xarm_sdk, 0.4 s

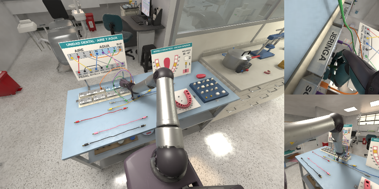R 798 17 864, 85 -34 -39, 37 93 -1, 1, tips 15 36 105, 19 58 108, 7 45 63, -10 43 56, -22 42 51. Base. Camera 14 129 1607, 60 -21 -77, -33 -94 0
arm.set_servo_cartesian([798.2, 17.2, 863.5, -178.2, 66.9, 160.2])
arm.set_gripper_position(5)
arm.move_thumb(15.0, 35.8, 105.4)
arm.move_index(19.4, 57.5, 108.3)
arm.move_middle(6.5, 45.3, 62.8)
arm.move_ring(-10.1, 43.2, 55.5)
arm.move_little(-21.9, 42.3, 50.7)
base.move(0.0, 0.0, 0.0)

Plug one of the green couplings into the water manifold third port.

arm.set_servo_cartesian([796.0, 12.0, 846.7, -177.4, 66.6, 160.8])
arm.set_gripper_position(0)
arm.move_thumb(21.0, 62.3, 86.8)
arm.move_index(24.4, 31.5, 86.8)
arm.move_middle(6.6, 45.3, 62.9)
arm.move_ring(-10.2, 43.5, 55.4)
arm.move_little(-21.2, 41.5, 51.3)
base.move(0.0, -0.1, 0.0)
